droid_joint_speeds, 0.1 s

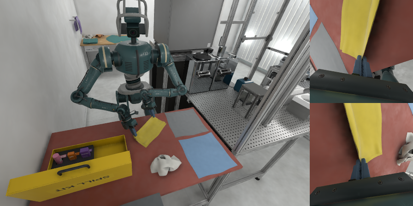R joints 40 41 -74 108 37 -59 -62, 427 -99 38, 35 29 -89, 68 57 45, 3. L joints 40 22 -96 120 18 -112 45, 274 86 38, 35 29 -89, -68 -57 -45, 3. Torso joints 480. Base. Camera 1117 -199 843, -75 26 -60, 30 95 4

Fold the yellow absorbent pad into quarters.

[-0.20, 0.19, 0.00, 0.09, -0.23, 0.28, 0.07, 1.00, -0.07, -0.16, -0.17, -0.10, -0.15, -0.05, 0.15, 1.00, 0.001, 0.000, 0.000, 0.00]
